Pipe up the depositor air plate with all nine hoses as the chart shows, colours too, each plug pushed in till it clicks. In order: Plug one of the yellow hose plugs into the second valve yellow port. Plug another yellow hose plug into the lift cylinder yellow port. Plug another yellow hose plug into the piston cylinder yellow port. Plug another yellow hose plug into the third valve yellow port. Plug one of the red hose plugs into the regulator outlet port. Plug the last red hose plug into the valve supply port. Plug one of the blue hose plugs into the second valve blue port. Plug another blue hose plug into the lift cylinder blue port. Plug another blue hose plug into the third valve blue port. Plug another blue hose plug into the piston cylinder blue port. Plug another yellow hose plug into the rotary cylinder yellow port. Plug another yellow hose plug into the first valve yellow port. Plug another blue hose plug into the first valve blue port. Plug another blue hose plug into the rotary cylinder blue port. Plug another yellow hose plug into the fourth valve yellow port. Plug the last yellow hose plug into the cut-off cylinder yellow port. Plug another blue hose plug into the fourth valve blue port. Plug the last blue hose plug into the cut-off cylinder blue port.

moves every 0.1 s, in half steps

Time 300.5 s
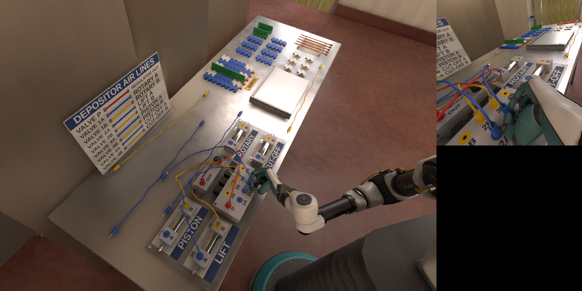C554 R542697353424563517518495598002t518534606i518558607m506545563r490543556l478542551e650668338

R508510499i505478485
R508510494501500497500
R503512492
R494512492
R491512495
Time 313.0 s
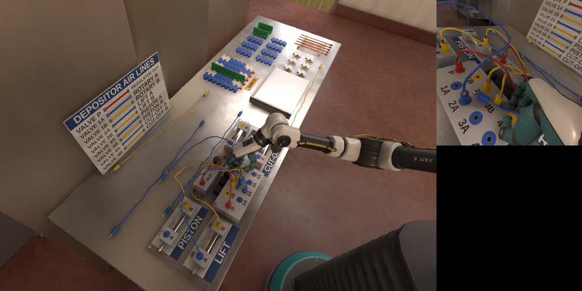C554 R534700366499594466400500502011t518529606i517566608m507543574r490541566l479539560e636656361

hold
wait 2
Rt500505500i501495500
hold
Ri501495500
Ri501495500
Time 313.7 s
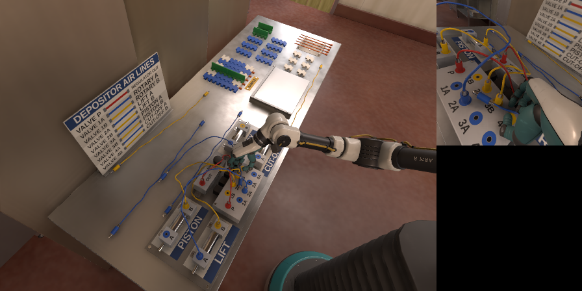C554 R534700366499594466400500502005t518533606i518561608m507543574r490541566l479539560e636657361

Ri500495500
Rt500502500i500495500
Rt500503500i501495500
Rt500503500i501495500
Rt500503500i501495499
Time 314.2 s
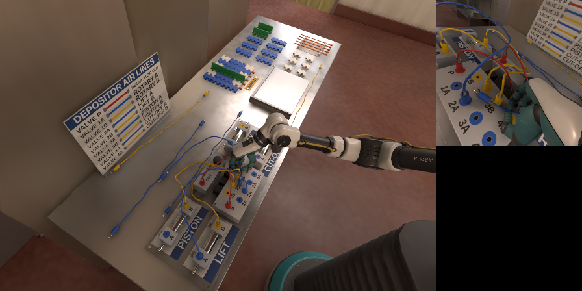C554 R534700366499594466400500502000t518536607i519553608m507543574r490541566l479539560e636657361

Rt499503500i500495499
Rt499505499i500495498
hold
Rt500503498i501497498
R502498499t500506497i501494496m500500497r500500497l500500498
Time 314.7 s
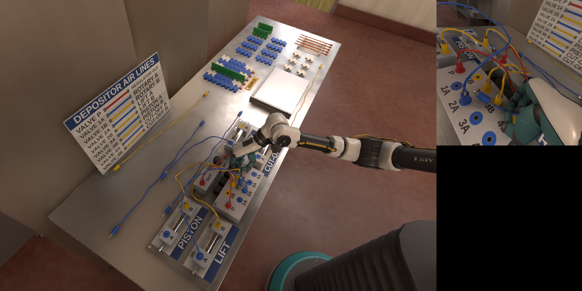C554 R534700366499594466400500502000t518537608i519552609m507543574r490541566l479539560e636656361

Rl501500497
Rt500505497m500500497r500500497
Rm500500497r500500497l501501497
Rm500500497
Rm500500497r500500497l500500498
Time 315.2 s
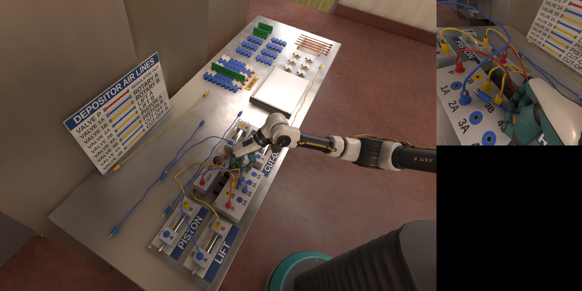C554 R534700366499594466400500502000t518537607i519551608m507543569r490541562l479540555e636656361

Rm500500497r500500497l500500498
R511494501m500500497l500500498
R527492509m500500497r500501497l500501498
R542490518498514501500m500501498
R548494526496536501500t500506497m500501498l500501499
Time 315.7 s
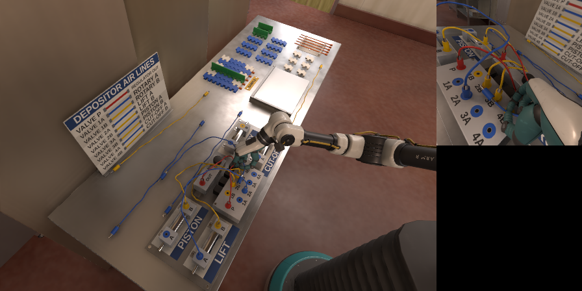C554 R538699368498594466400500504000t518537607i519551608m507544565r490541558l478541552e642655365

R547494527493544501500r500501499l500501499
R541496526496532501500t500507496i501493496
R529496521497516500500m500501499r500501499
R516498511r500501499
Rt500508496i501493495
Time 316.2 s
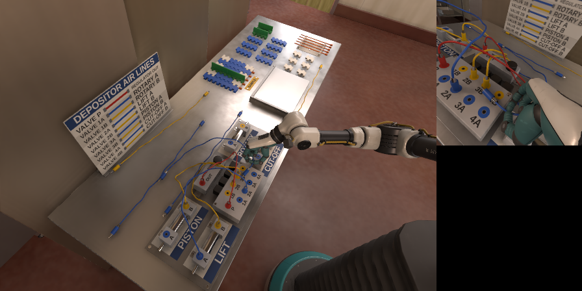C554 R546699374490593464403500526000t518537607i519551608m507545563r490542557l478542551e654650372

hold
hold
Ri501492495
Rt500508495
hold
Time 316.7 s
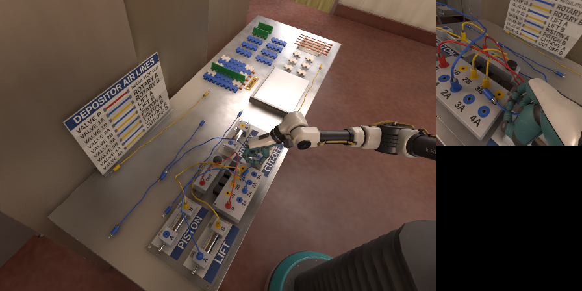C554 R546699374490593464403500526000t518538607i520551608m507545563r490543556l478542551e655650372

Rt500509495
hold
hold
Ri500491494
hold
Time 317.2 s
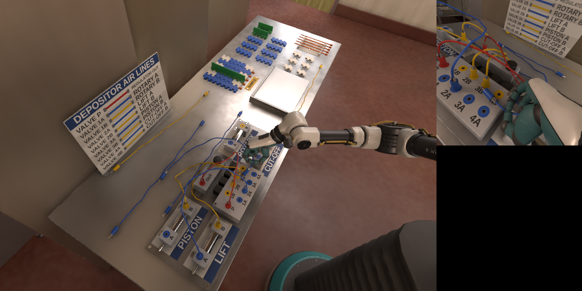C554 R546699374490593464403500526000t519538607i521551608m507545563r490543556l478542551e654650372

Rt500510495
hold
Rt500510494i501491494
Rt500508495i500493495m500499501
Rt500501498i500502498m500499505r500500503l501498502
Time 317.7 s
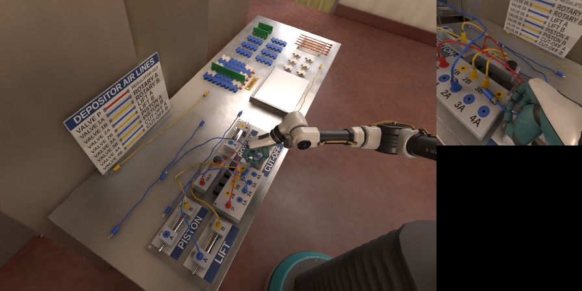C554 R546699374490593464403500526000t519538607i521550608m507545563r490543556l478542551e654650372

Rt499494500i498511500m499499506r500497506l501497504
Rt498490501i496514500m499499508r500498505l500499504
Rt499490502i497513500m500499507l500499503
Rt500495500i498506500m500500505r500500502
Rt500499499r500500502l501500502
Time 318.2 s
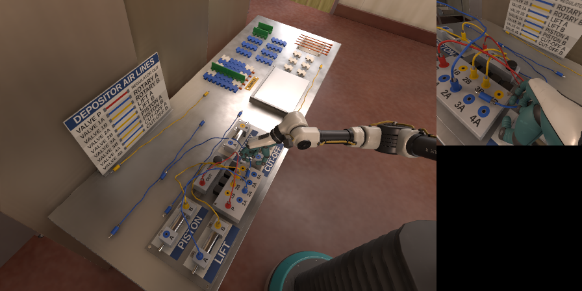C554 R546699374490593464403500526012t518528607i518566607m506543574r490540562l478539556e654650372

Rr500500502l501500502
Ri500499500r500500502
Rr500500502l500500502
R500488497500504500500
R500472497498510501500r500500501
R501464494498524501500
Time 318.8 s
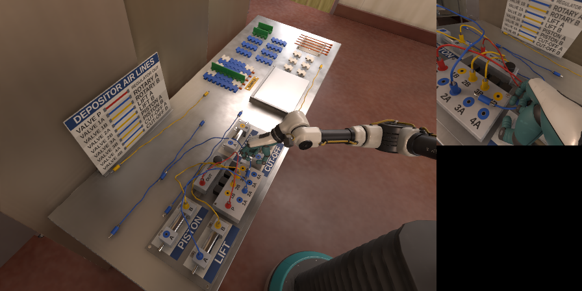C554 R546696374489592464405500530012t518528606i518566607m506544574r490540566l479539559e655649373

R499468488497542502500
R495478481495548504500
R489484470495538504500
R489488473498522501500
R491492482500510500500
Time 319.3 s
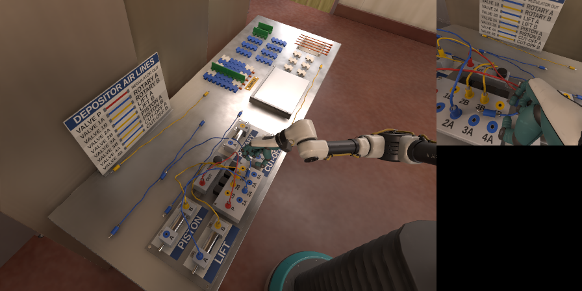C554 R544692369477591466417500555012t518528606i518566607m506544574r490540566l479539559e657654368

hold
hold
hold
R494506482500486500500
R486516465500472500500
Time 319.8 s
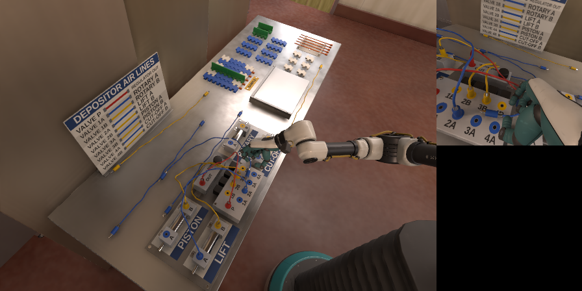C554 R543693368479591465415500552012t518528606i518566607m506544574r490540566l479539559e656656367

R482528458500466500500
R487534467500468500500
R492534481499478498500
R499528493
R503516498
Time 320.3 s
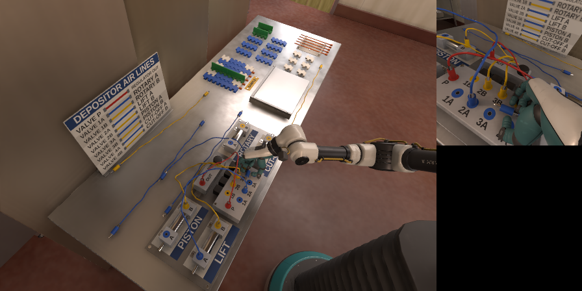C554 R541700362486591461406500535012t518528606i518566607m506544574r490540566l479539559e651660361

R503506498
hold
hold
Rt499499501i499500501
Rt499504501i500496501
hold
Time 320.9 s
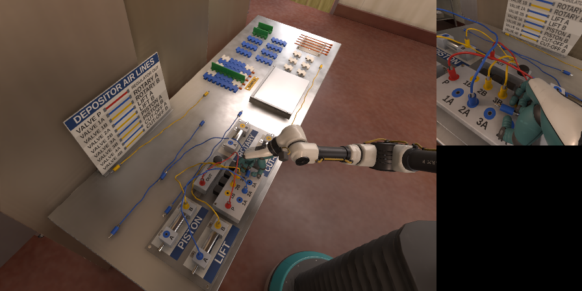C554 R541700362485591462406500535011t518529606i518565607m506544574r490540566l479539559e651660361

Ri501495500
R502506499t500503500i501495500
Ri500495500
Rt499498500i500496500
Rt499500500i500499500
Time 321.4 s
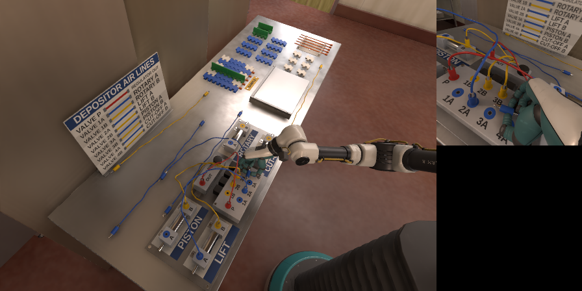C554 R541700362486591462406500535004t518532606i518559607m506544574r490540566l479539559e651660361

Rt500505498i501496498m500500498r500500498l500500498
Rt500509497i501493497m500500497r500500497l501500497
Rt500509496i501492496m500500497r500500497
R502498499t500508497m500500497r500500497l501501497
R502490499t500508497i501492497m500500497r500500497
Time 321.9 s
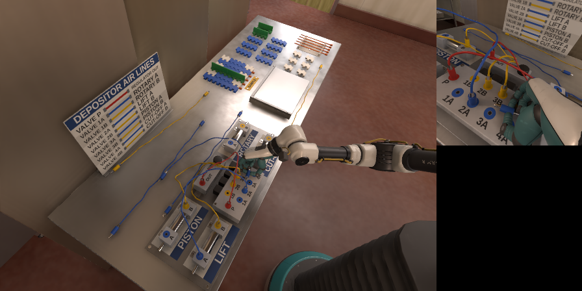C554 R541700362486591462406500535002t518534605i519557606m506544571r490540562l479539556e651660361

R502472499502498499500m500500497r500500497l500500498
R500450497504494502500t500507497m500500497r500500497l500500498
R499434496511478504500t500505498i501495498m500500497l500500498
R499434493519458505500t500504499m500500497r500501497l500501498
R497438490525442509500m500500497
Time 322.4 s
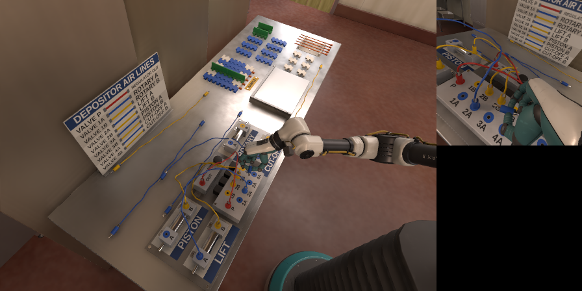C554 R541690362489593466403497523002t518534606i518558608m506544566r490541558l479540553e651655367

R497444490527434512500m500501498l500501499
R497450490527434515500r499502499
R499454488528434519500
R500458487526436523500
R503460488525438526500
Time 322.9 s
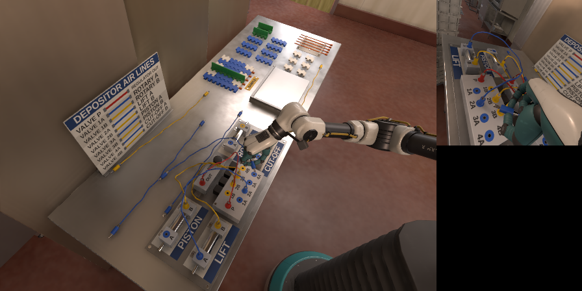C554 R541680361490598483406485468003t517534606i518558608m506545564r490543556l478541552e647646374

R503460488525440529500t501506497i501494497
R504462489526442533500i501493497m500500499
R504462489524444537500t501507496i502492496l500501499
R504466489522446538500t501508496
R503468488524448540500t501509496i502491495
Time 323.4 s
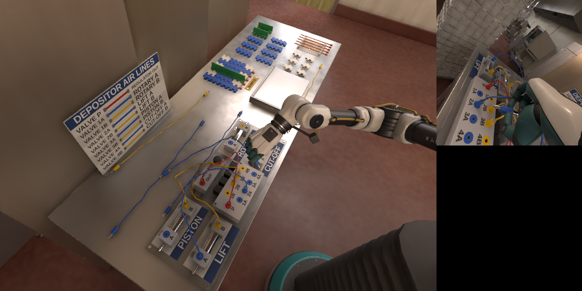C554 R541671359469595493437474427002t518534606i519557608m506545563r490543556l478542551e649637381

R503468485524450544500i501490495
R504476482524452547500
R503490478523454548500t501510496
R502510476524458550500
R502528480523460553500
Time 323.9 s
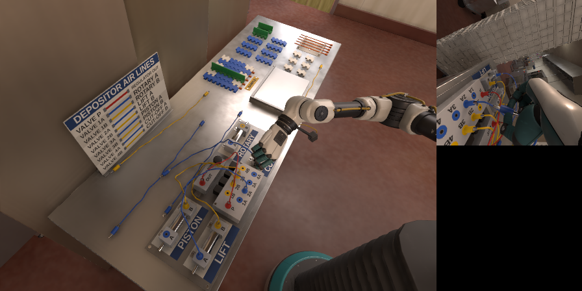C554 R540667355438578493480475405002t518534606i519557608m506545563r490543556l478542551e652630385

R503540485523462556500
R504546492524466557500
R504554495523470556500
R503562498522476551500t501506497i501493496r500500499
R502564496516482541500t500504498i500495497
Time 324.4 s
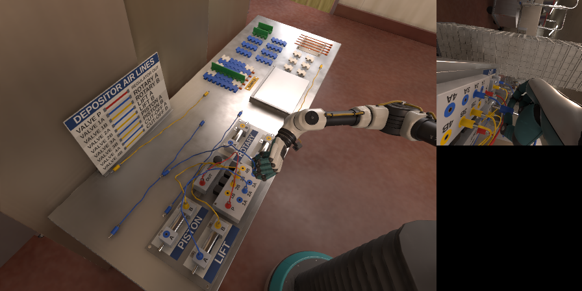C554 R540678353413547485513492401002t518534606i519557608m506545563r490543556l478542551e654637381

R502558496510490523500
R500540497r500500501
R500520497m500500501l501499501
hold
hold
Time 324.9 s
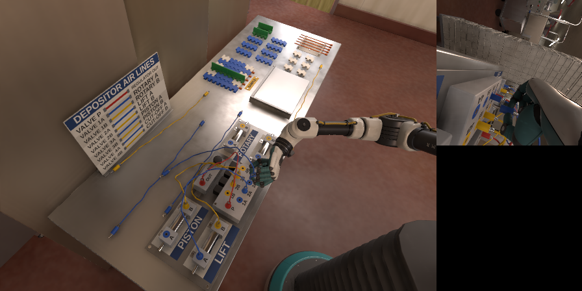C554 R540687353409539483518498402002t518534606i518557608m506545564r490543557l478541551e654644376

hold
hold
R500504500498500501500
R499510498497500500500
R499514498497500500500
R500514497
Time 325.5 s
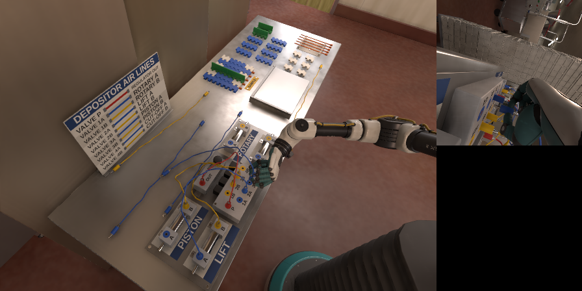C554 R540689353409538482518496402002t518534606i518557608m506545564r490543557l478541551e653646375

R502514499
R500512497
R499508498
R499506498
hold
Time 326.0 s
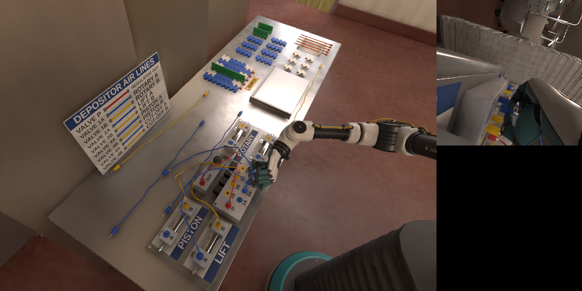C554 R540692353409538482518496402002t518534606i518557608m506545564r490543557l478541551e653648373

hold
hold
Rt500505498i501493496r500500499
R500502497t501510495i503489493r500500501
R500510497503500500500t502517490i504483488m500500501l500500501
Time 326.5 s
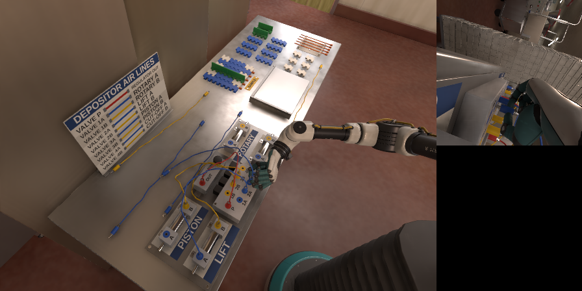C554 R540692352409538482518496402002t518534606i521557608m506545564r490543557l478541552e653648373

R501516502501500502500t503523486i504478484r499500500
R502522509497500500500t503523485i502477482m500500499r500500499l500501500
R499520508494500499500t505523486i505477483l500501499
R494516502493500498500
R498516497r500501499
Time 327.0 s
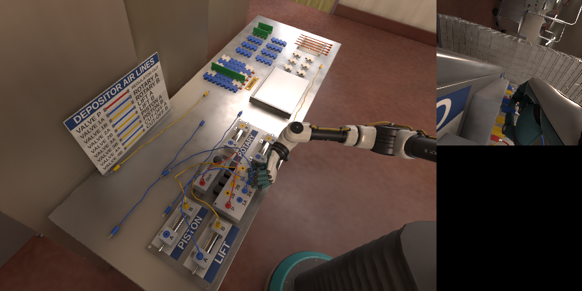C554 R539694353409537481518493402000t516536605i518557608m506545563r490543557l478542551e651650372

R504516495
R509514498
R511514504
R505510506t506523484
R502510509
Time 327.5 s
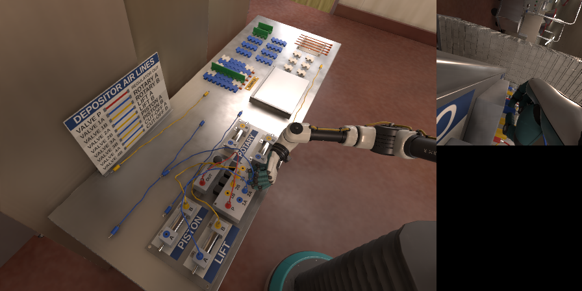C554 R540695353409538481518493402000t515536606i518557608m506545563r490543556l478542551e651650371

R498512507
R498514501
R500518500
R504520502
R504516502
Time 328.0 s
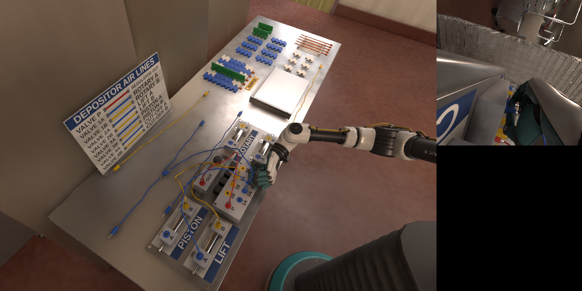C554 R540696353409537481518493402000t514536605i518558608m506545563r490543556l478542551e650651371

R502506499507502499500
R502500499510502500500
R502500499
hold
R502502499
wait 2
R502496499
